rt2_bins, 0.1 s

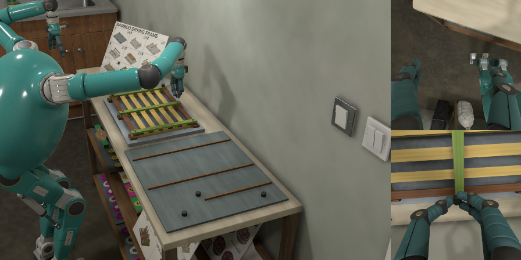R 609 -234 99, 0 4 -100, 23 97 4, 7, tips 0 -13 145, 12 10 146, -12 13 146. L 291 404 190, 0 0 -100, 0 -100 0, 126, tips 0 75 145, 12 -74 147, -12 -74 147. Base. Camera -426 -1833 958, 51 71 -48, 82 -58 0

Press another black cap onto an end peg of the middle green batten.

0 129 130 124 128 128 128 255 128 128 128 128 128 128 128 128 128 128 128 128 128 128 128 0 128 128 128 128 128 128 128 128 128 128 128 128
